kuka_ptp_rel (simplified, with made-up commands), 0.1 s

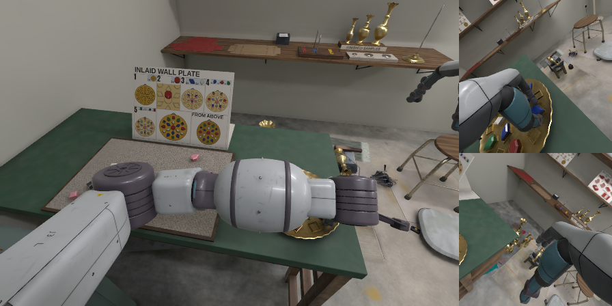R joints 55 91 -21 102 -95 64 -167, 643 -613 1140, 0 0 -100, 100 0 0, 119, tips 21 -13 152, 30 130 154, 6 130 155. L joints 90 0 -91 106 28 -89 79, 517 -331 888, 3 -1 -100, -91 42 -4, 18, tips 21 -31 153, 23 -82 155, 9 -55 82. Torso joints 468. Base. Camera 206 -9 1434, 74 -8 -67, -11 -99 0

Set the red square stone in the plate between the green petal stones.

L: PTP_REL {A1 0.05, A2 -0.01, A3 0.07, A4 0.03, A5 0.07, A6 -0.07, A7 -0.03}
L: GRIP(16.0)
L: SET_thumb({thumb_x 0.0, thumb_y -1.4, thumb_z 0.0})
